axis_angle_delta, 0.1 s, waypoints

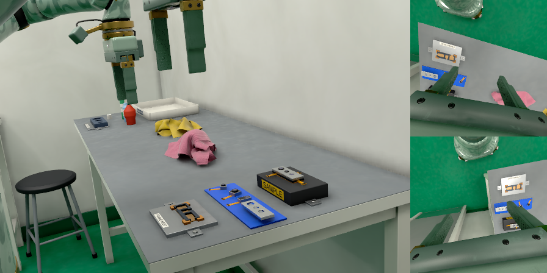R 408 -55 313, 0 0 -100, 0 100 0, 110. L 409 275 238, 0 0 -100, 1 100 0, 80. Camera 203 -592 344, 39 89 -23, 90 -42 -10

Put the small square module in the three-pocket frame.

right position: 0.0 -1.1 0.0
left position: 2.7 -1.3 -2.0; rotation: 0.01 -0.13 0.99 0.8; gripper: 6.4
